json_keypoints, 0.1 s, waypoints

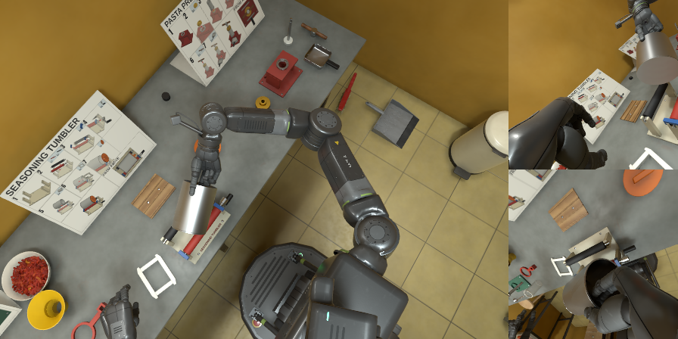R 485 -70 282, -32 94 -14, 6 -12 -99, 0, tips 15 39 124, 22 52 124, 6 50 124, -10 43 56, -22 42 51. L 452 256 240, 38 -26 -89, -74 50 -46, 25, tips 15 -19 124, 15 -75 125, 6 -44 74, -10 -40 66, -21 -39 60. Base. Camera 213 5 1225, 17 -23 -96, -82 -58 -1
{"right": {"points": [523.8, -182.4, 298.8, 484.5, -68.8, 292.3, 485.7, -71.3, 272.5], "thumb": [15.2, 38.7, 123.7], "index": [22.3, 51.7, 124.2], "middle": [5.6, 50.2, 123.8], "ring": [-10.0, 43.4, 55.8], "little": [-22.0, 41.8, 51.1]}, "left": {"points": [406.3, 286.9, 346.4, 435.4, 266.8, 229.6, 468.5, 244.4, 250.3], "thumb": [15.0, -19.2, 124.3], "index": [15.1, -74.6, 125.4], "middle": [6.4, -43.8, 73.8], "ring": [-9.9, -40.2, 66.4], "little": [-21.0, -39.4, 60.0]}, "base": [0.0, 0.0, 0.000]}

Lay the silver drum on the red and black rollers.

{"right": {"points": [504.7, -187.4, 275.4, 482.2, -69.8, 288.4, 482.3, -69.3, 268.4], "thumb": [16.3, 75.2, 102.6], "index": [19.2, 34.8, 115.7], "middle": [4.5, 30.0, 110.1], "ring": [-10.3, 42.8, 55.9], "little": [-21.4, 41.4, 51.0]}, "left": {"points": [406.3, 286.9, 346.6, 435.1, 267.3, 229.5, 468.5, 244.8, 250.3], "thumb": [15.2, -19.4, 124.1], "index": [15.0, -74.7, 125.4], "middle": [5.6, -43.9, 74.0], "ring": [-9.9, -40.2, 66.6], "little": [-20.7, -39.5, 60.1]}}
